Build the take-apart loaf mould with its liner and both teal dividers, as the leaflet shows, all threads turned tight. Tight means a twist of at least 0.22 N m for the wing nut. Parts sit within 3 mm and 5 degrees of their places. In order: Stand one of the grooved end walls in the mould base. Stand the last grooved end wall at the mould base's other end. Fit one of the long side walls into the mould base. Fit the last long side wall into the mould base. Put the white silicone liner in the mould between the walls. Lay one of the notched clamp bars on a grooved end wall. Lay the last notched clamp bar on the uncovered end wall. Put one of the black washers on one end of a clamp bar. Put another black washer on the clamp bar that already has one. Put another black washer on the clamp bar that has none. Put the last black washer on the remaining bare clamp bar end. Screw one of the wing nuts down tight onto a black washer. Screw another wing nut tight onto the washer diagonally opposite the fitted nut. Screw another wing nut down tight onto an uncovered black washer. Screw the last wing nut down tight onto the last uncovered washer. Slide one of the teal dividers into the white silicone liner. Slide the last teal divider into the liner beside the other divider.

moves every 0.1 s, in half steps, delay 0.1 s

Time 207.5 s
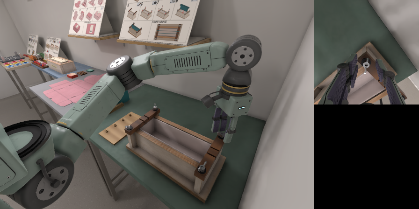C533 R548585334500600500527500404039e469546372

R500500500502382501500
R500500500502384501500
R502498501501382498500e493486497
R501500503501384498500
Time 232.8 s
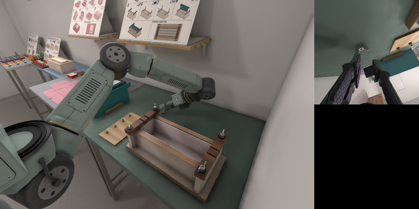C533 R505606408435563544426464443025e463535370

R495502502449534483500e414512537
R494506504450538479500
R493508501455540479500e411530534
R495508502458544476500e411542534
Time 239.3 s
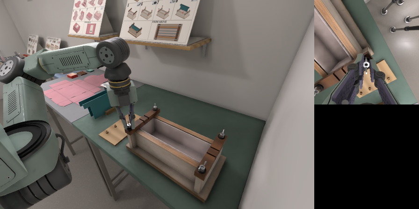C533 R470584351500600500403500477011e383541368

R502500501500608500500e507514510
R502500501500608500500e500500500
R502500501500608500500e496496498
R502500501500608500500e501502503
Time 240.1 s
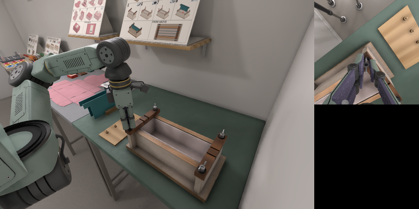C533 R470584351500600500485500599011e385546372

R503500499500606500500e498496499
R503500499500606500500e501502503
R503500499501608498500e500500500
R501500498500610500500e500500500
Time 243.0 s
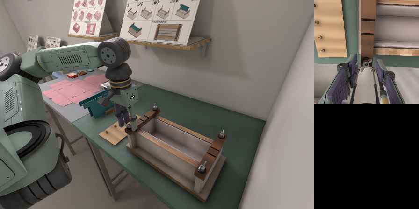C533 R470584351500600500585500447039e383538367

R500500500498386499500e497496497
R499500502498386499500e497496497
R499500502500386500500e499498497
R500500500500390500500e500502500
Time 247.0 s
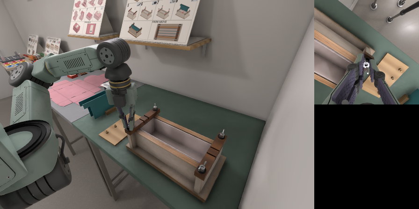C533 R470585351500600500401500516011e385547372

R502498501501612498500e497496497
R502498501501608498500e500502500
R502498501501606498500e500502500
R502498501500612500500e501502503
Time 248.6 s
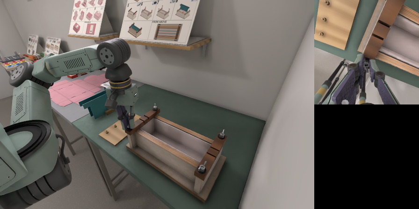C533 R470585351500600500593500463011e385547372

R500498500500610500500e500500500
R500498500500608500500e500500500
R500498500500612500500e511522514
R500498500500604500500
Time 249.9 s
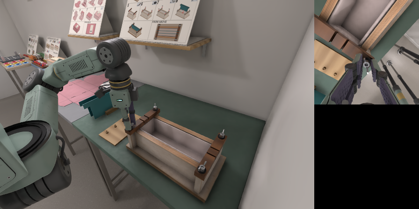C533 R470585351500600500497500400021e389555377

R500500500500492500518
R500500500500450500500e481464480
R500500500500406500500
R500500500500388500500e467424452
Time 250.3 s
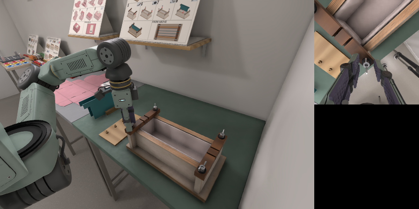C533 R470585351500600499513499401031e388551375

R500500500500382500500
R500500500500380500500e482450463
R500500500501384498500e494488489
R501500503500384500500e498500499
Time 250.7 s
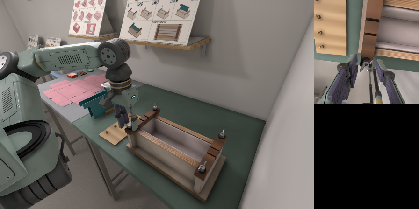C533 R470585351500600500591500458039e382537366

R501500503498384499500e501504503
R500500500500382500500e499502502
R500500500500384500500e498500499
R500500500500382500500e497498497
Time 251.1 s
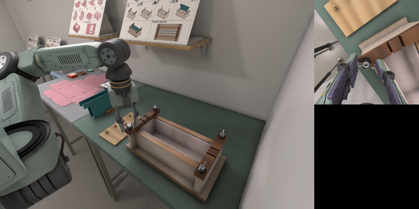C533 R470585351500600500590500544039e382537366

R500498500500384500500e500506504
R500498500500384500500e498504504
R499500502500384500500e497496497
R497502501500382500500e496494494
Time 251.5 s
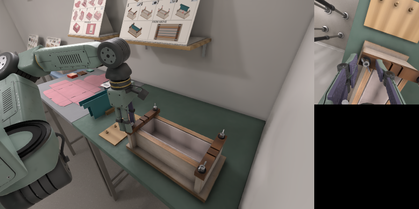C533 R470585351500600500522500597039e382537366

R498500499500384500500e499504502
R500500500500382500500e499504502
R500500500500382500500e499498497
R498500499500380500500e497496497
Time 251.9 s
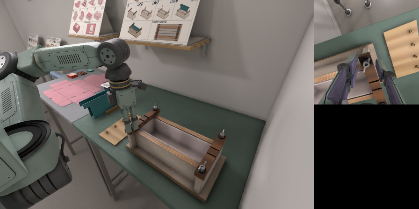C533 R470585351500600500438500578039e382537365

R499500497500384500500e498498499
R500500500500384500500e501504503
R500500500500382500500e501504503
R501500498498382499500e500500500
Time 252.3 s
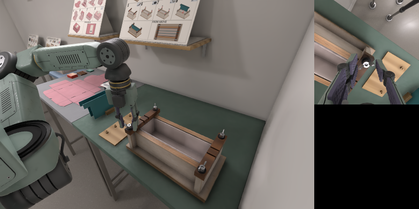C533 R470585351500600500400500501039e381536365

R501500498498380499500e499496497
R500500500500384500500e500494496
R500500500500390500461e502500501
R500500500500430500500e503504503
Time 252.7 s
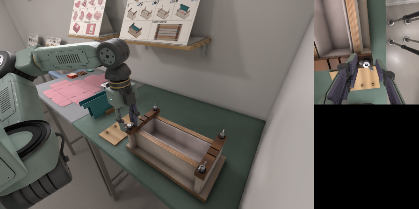C533 R470585351500600500436500423039e381536364

hold
R500500500500498500500
hold
hold
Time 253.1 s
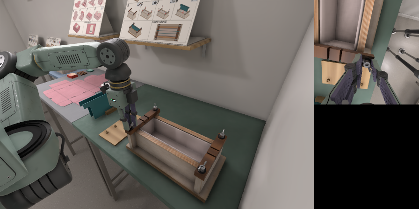C533 R470585351501600500454500411015e381536365

hold
hold
hold
hold
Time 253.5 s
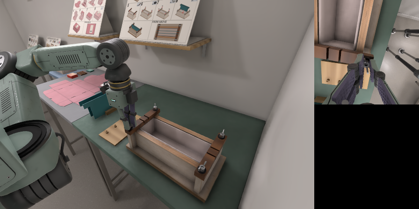C533 R470585351500600500453500412011e381536365

hold
hold
R500498500500550500500
R500498500500600500500e524566549
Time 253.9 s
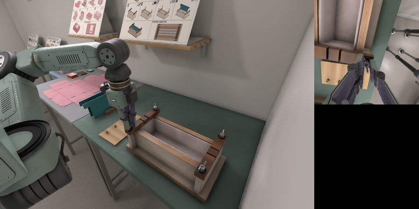C533 R470585351500600500449500414011e381536365

R500498500500616500500e525564545
R500498500500614500500e514532522
R502498501500618500500e505512509
R502498501501616498500e497496497
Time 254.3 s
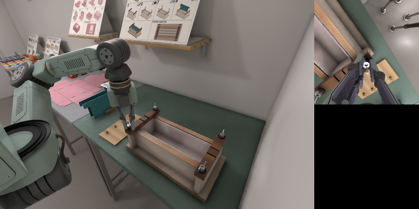C533 R470585351500600500404500474011e385547373

R502498501501616498500e495494496
R502498501501618498500e498500499
R502498501501620498500e500502500
R502498501501618498500e500502500
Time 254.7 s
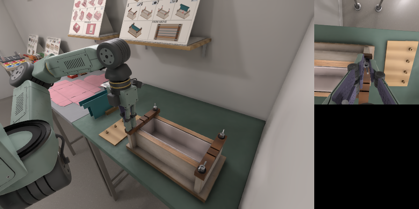C533 R470585351500600500426500567011e385547373

R502498501501618498500e500502500
R502498501500616500500e500500500
R503498499500616500500e501502503
R503498499500616500500e496494498
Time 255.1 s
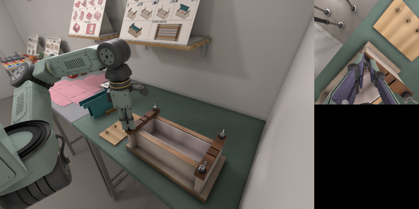C533 R470585351500600500507500600011e386547373

R503498499500618500500e497492497
R503498499500618500500e500498500
R503498499500616500500e503504503
R501498498500616500500e503504503
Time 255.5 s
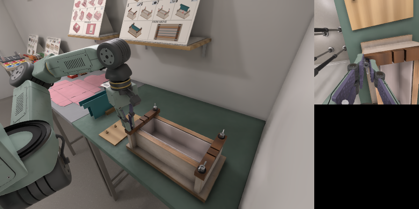C533 R470585351500600500582500558011e385547373

R501498498500620500500e501502503
R501498498500620500500e502500501
R501498498500616500500e500498500
R501498498500618500500e500498500
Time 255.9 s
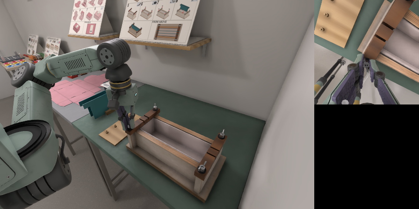C533 R470585351500600500596500471011e386548373

R500498500500618500500e497494497
R500498500500620500500e502502501
R500498500500618500500e507516510
R500498500500608500500e519536522
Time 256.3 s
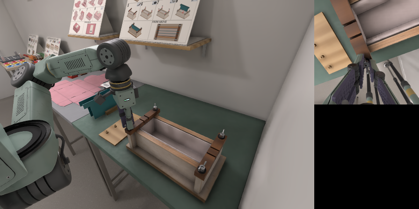C533 R470585351500600500537500407011e386548373

R500498500500568500500
R500498500500522500500
hold
hold
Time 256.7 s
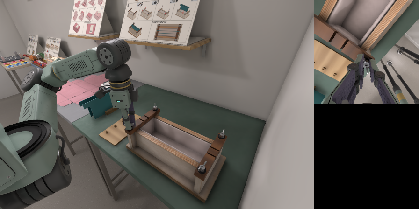C533 R470585351500600500497500400011e389554376

hold
hold
R500496500
hold
hold
R500496500500500500510
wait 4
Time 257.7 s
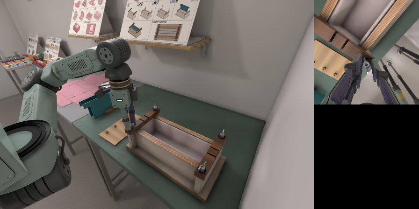C533 R470585351500600500497500400021e389553376

hold
R500500500500474500518
R500500500500426500500e474450470
R500500500500392500500
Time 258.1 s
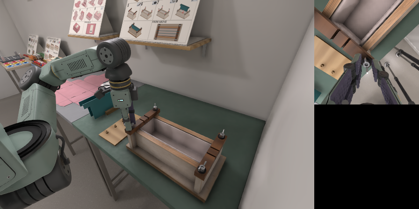C533 R470585351500600500512500401024e388552376

R500500500500382500500e470422446
R502500501500384500500e480448462
R502500501500384500500e492480485
R502500501501382498500e495496496
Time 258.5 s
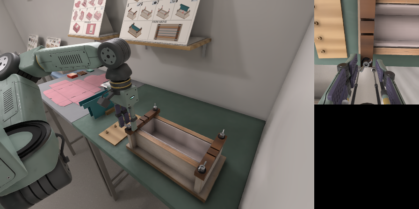C533 R470585351500600500585500447039e382537366

R500500500500384500500e495494496
R500500500500384500500e498504504
R499500502500384500500e498506504
R499500502500382500500e498500499
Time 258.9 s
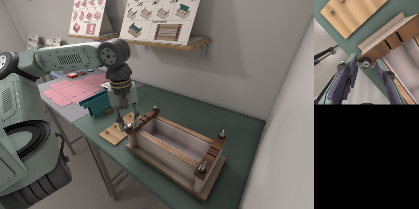C533 R470585351500600500594500534039e382537366

R500498500500384500500e496492494
R500500500500384500500e498500499
R500500500500384500500e500506504
R500500500500382500500e497502501
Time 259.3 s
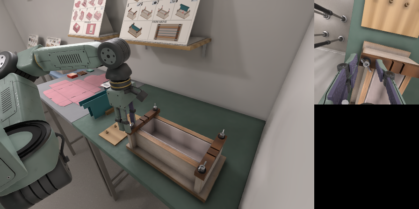C533 R470585351500600500533500594039e382536365

R498500499500382500500e497498497
R498500499500382500500e496500498
R500500500500384500500e499502502
R500500500500384500500e499502502
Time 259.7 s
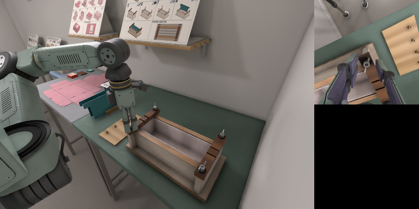C533 R470585351500600500446500584039e382536365

R500500500500384500500e497502501
R500500500500384500500e499498497
R500500500500382500500e499504502
R500500500500382500500e501504503
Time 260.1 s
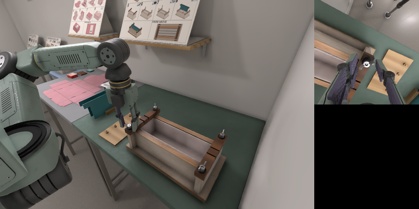C533 R470585351500600500401500511039e382536365

R501500498500384500500e498496499
R499500497500382500500e498490495
R500500500500382500500e498492495
R500500500498412499461e499498497
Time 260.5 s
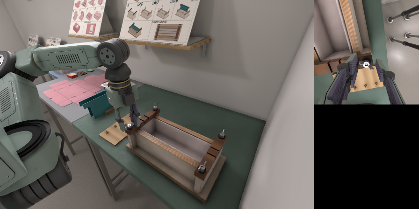C533 R470585351500600500430500429039e381536365

R500500500498460499500
R500500500500490500500
hold
hold
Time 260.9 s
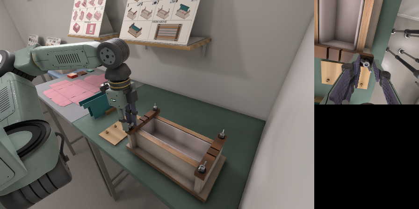C533 R470585351501600500454500411023e381535364

hold
hold
hold
hold
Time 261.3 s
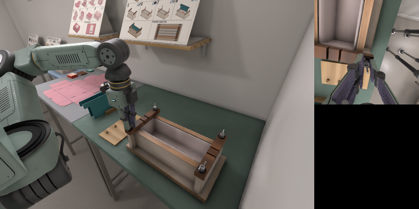C533 R470585351500600500454500411011e381535364

hold
hold
hold
R500498500500550500500e512536527
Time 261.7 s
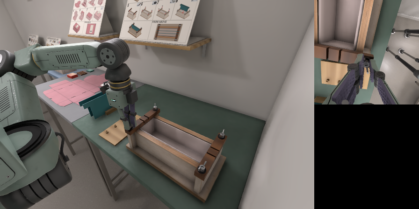C533 R470585351500600500454500411011e381535364

R500498500500600500500
R500498500500616500500
R500498500500616500500e518542528
R502498501501618498500e504512506
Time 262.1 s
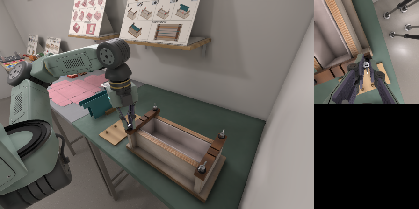C533 R470585351500600500407500463011e385546372

R502498501501616498500e497496497
R502498501501616498500e498500499
R502498501501616498500e498500499
R502498501500620500500e497500501
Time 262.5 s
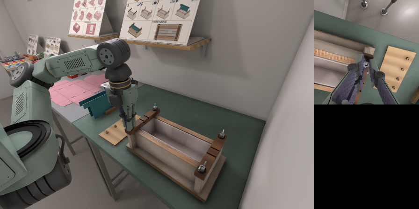C533 R470585351500600500413500549011e385547373

R502498501500616500500e500500500
R502498501500616500500e499502502
R502498501500610500500e499494497
R503498499500568500500e496494498
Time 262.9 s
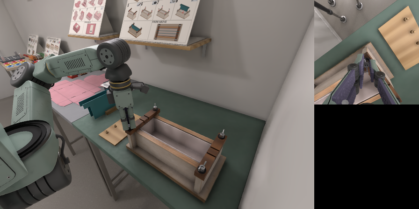C533 R470585351500600500483500598011e386548373

R503498499498526499500
hold
hold
R502498501500498500510
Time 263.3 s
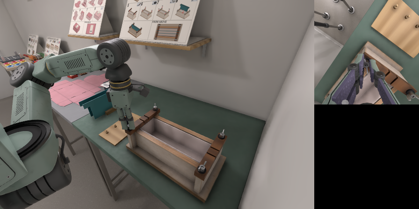C533 R470585351500600500504500600011e386547373

hold
hold
R501500498
R498500499500492500518
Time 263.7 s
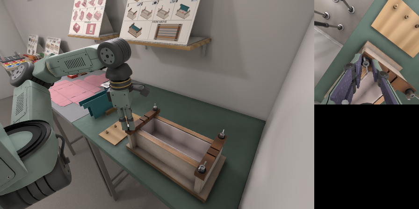C533 R470585351500600500503500600021e386547373

R498500499500450500500
R500500500500406500500
R498500499500386500500e479446459
R498500499499384497500e488478479
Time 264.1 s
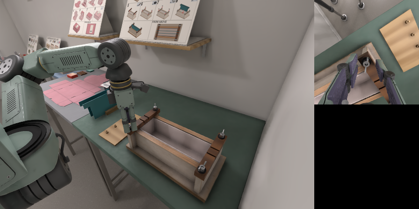C533 R470585351500600500467500594039e383540368

R500500500499382497500e493494492
R500500500500384500500e498494495
R501500498499380502500e503502503
R501500498500384500500e501502503
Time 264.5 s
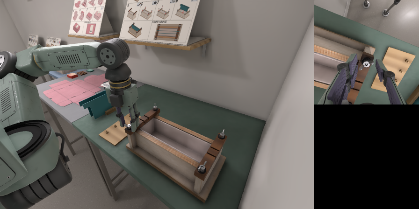C533 R470585351500600500402500521039e381536365

R500500500500384500500e497496497
R498500499500382500500e498494495
R500500500500384500500e499496497
R502500501500392500461e501502503
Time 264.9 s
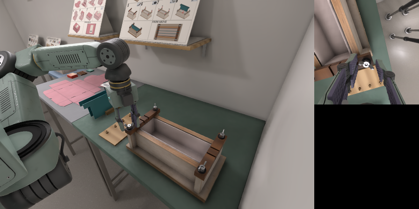C533 R470585351500600500422500437039e381536364

R500500500500434500500e502506505
hold
R501500498500498500500
hold
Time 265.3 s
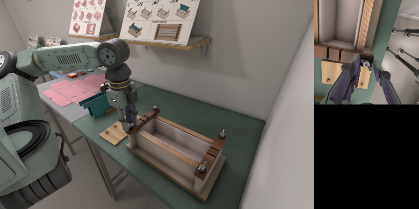C533 R470585351500600500453500411023e382536365

hold
hold
hold
hold
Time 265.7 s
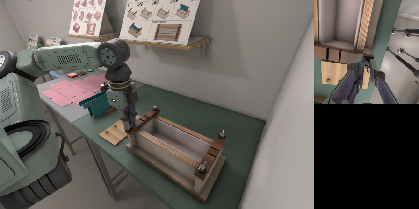C533 R470585351500600500453500411011e382536365

hold
hold
hold
R500498500500548500500
